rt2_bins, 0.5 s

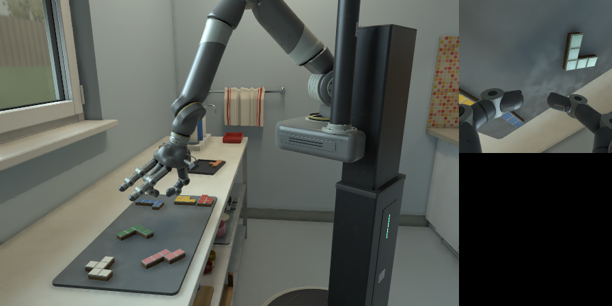R 356 463 93, 19 28 -94, -5 96 28, 29, tips 0 -27 158, 30 124 157, 0 25 161, -30 124 157. Camera -468 965 479, 69 -67 -26, -70 -72 -1

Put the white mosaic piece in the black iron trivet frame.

0 78 210 125 124 127 172 206 128 128 128 128 128 128 128 128 128 128 128 128
